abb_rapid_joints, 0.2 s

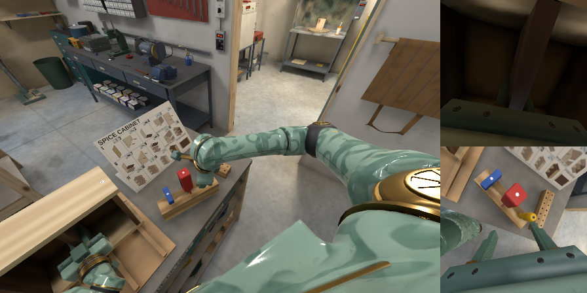R joints 56 41 -77 118 73 -103 41, 425 -160 1117, 37 -1 -93, 84 -42 34, 70. L joints 50 32 -117 88 7 -123 -5, 467 259 1050, 94 34 -2, -34 94 0, 16. Torso joints 572. Base. Head -30 45. Camera 88 -40 1613, 61 -35 -71, -50 -87 0
T_ROB_R: MoveAbsJ [55.9,41.5,-77.3,117.5,73.3,-103.3,40.6], vmax, fine, tool0;
T_ROB_R: g_MoveTo 69.7;
T_ROB_L: MoveAbsJ [50.0,32.1,-116.6,88.3,6.6,-122.9,-4.9], vmax, fine, tool0;
T_ROB_L: g_MoveTo 15.7;
Set_torso [572.3];
Set_base [0.0,0.0,0.0];
Set_head [-30.1,45.0];

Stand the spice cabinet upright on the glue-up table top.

T_ROB_R: MoveAbsJ [58.3,42.2,-76.7,119.8,77.1,-106.1,42.6], vmax, fine, tool0;
T_ROB_L: MoveAbsJ [51.5,34.3,-115.7,93.3,6.9,-126.0,-6.1], vmax, fine, tool0;
T_ROB_L: g_MoveTo 0.8;
Set_torso [553.9];
Set_head [-29.9,45.0];
